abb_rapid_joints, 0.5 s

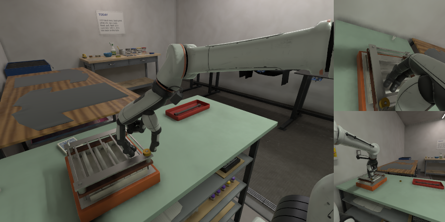R joints -10 -18 117 9 65 -69, 459 168 135, -2 -3 -100, 63 78 -4, 42, tips 10 31 177, 33 95 178, 9 95 178, -14 57 94, -30 56 85. Torso joints 351. Base. Camera 57 355 468, 73 -53 -42, -60 -80 -2
MoveAbsJ [-10.1,-18.0,117.3,8.8,65.2,-69.0], vmax, fine, tool0;
g_MoveTo 42.2;
Set_thumb [9.8,31.3,176.6];
Set_index [33.4,95.1,177.8];
Set_middle [8.7,94.6,177.8];
Set_ring [-14.1,57.0,93.9];
Set_little [-30.5,55.7,84.9];
Set_torso [351.2];
Set_base [0.0,0.0,0.0];

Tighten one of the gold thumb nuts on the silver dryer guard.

MoveAbsJ [-6.8,-19.5,119.5,10.9,65.9,-72.9], vmax, fine, tool0;
g_MoveTo 35.7;
Set_thumb [22.2,38.0,175.9];
Set_index [33.3,94.8,177.8];
Set_middle [9.1,94.6,178.2];
Set_ring [-14.1,56.5,93.4];
Set_little [-30.2,55.7,84.9];
Set_base [-0.2,0.1,0.1];
